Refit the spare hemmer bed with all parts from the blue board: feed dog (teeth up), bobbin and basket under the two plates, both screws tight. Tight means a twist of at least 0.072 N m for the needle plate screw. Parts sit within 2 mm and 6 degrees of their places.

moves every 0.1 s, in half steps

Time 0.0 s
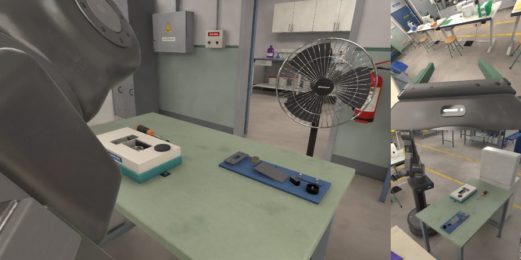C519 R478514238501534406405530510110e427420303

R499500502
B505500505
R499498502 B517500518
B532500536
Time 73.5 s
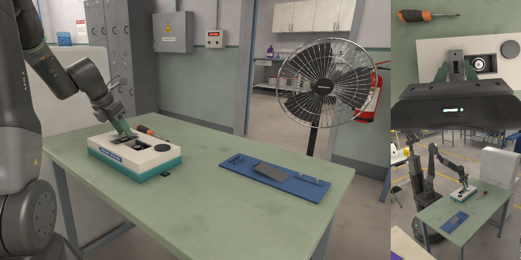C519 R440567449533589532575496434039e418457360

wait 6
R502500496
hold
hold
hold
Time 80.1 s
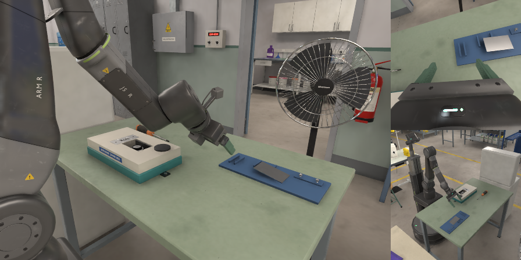C519 R516565422544569558570514430099e441458354

R600502465510500487500
R598506466510498487500
R598506469509498488500
R590510469508500491500
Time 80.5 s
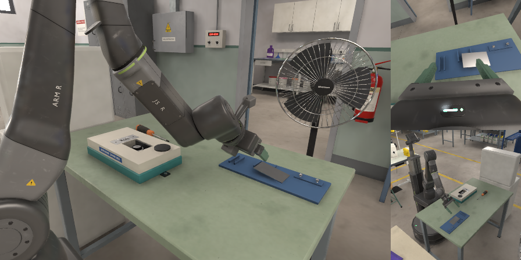C519 R541567414549560563572513432099e456462356

R579514474507500492500
R565520482503502495500
R550524489
R532528498500502500500
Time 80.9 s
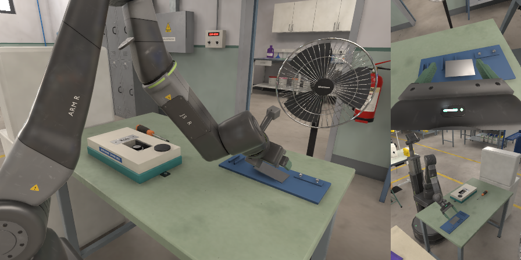C519 R554572410551557564572512432099e468467357

R515524503
R502514503
hold
hold
hold
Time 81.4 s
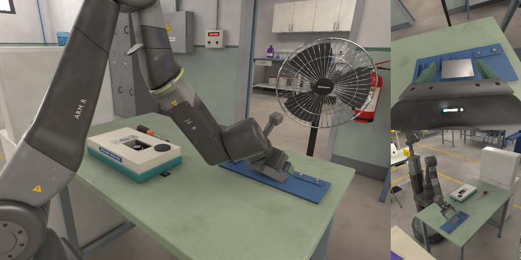C519 R555575411551557564572513432099e472470359

hold
hold
R496498501
hold
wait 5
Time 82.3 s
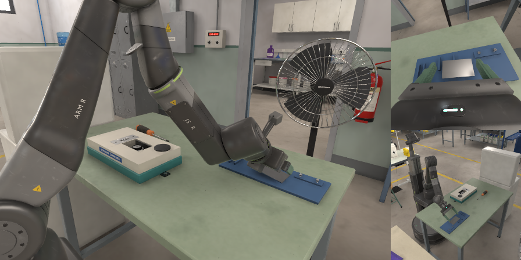C519 R555575411551557564572513432099e472470359

R502512503501498502500
R505526506502496503500
R506528508502498503500
R504520505502498503500
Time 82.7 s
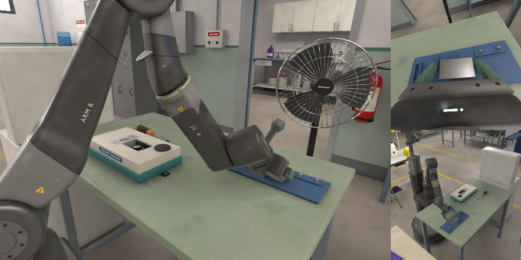C519 R556580413549557566573515433099e476472360

R500510503
hold
hold
R497500500500500500497
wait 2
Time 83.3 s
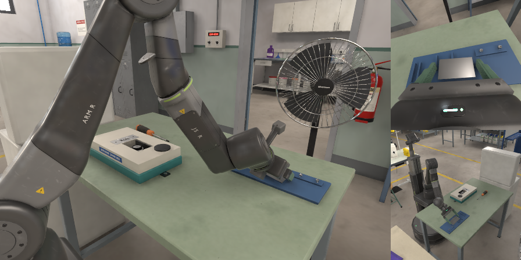C519 R557581412549557566573515433099e477473361

hold
R498500501500500500497
hold
R498500501500500500497
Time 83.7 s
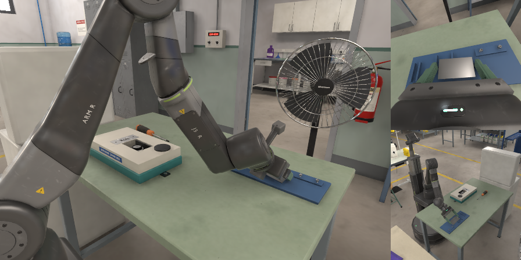C519 R557581412549557566573515433093e477473361

hold
R497500500501500502497
hold
hold
